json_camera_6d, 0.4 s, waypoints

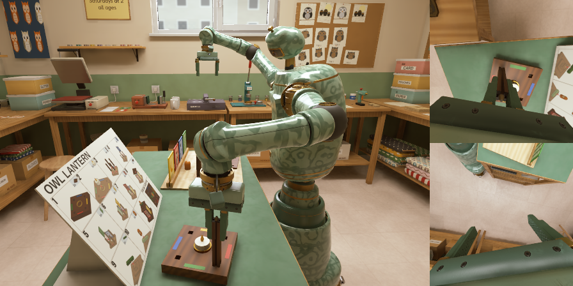R -43 -399 1491, -1 95 30, -88 14 -46, 110. L 4 200 574, 0 95 31, -97 -7 23, 17. Base. Camera 481, 0 -95 -31
{"right": {"position": [-0.043, -0.399, 1.491], "rotation": [0.478, 0.265, -0.837, -0.878, 0.137, -0.458], "gripper": 0.110}, "left": {"position": [0.004, 0.200, 0.574], "rotation": [-0.239, 0.299, -0.924, -0.971, -0.074, 0.227], "gripper": 0.017}, "base": [0.000, 0.000, 0.000]}

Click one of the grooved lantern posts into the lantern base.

{"right": {"position": [-0.043, -0.399, 1.491], "rotation": [0.478, 0.264, -0.837, -0.878, 0.136, -0.459], "gripper": 0.110}, "left": {"position": [0.003, 0.197, 0.574], "rotation": [-0.240, 0.302, -0.923, -0.971, -0.075, 0.228], "gripper": 0.000}, "base": [0.000, 0.000, 0.000]}
